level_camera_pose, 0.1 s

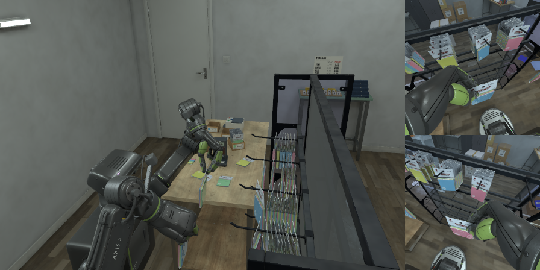R -73 535 622, -1 87 49, 97 13 -21, 0, tips 16 40 124, 24 52 125, 7 52 125, -10 43 56, -22 42 51. L -8 538 920, -23 88 -42, -97 -15 21, 0, tips 15 -39 124, 24 -52 125, 7 -50 125, -10 -43 56, -22 -42 51. Base. Camera 1091, -2 40 91, 100 4 0
R482634406499587549597513479000t500500500i500500500m500500500r500500500l500500500 L498634480477588458403485521000t500500500i500500500m500500500r500500500l500500500 B500500500

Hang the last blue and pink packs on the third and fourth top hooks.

R482634405t502510497i498494498m499495498l501499501 Lt501489497i499504499m499506497 B509488499
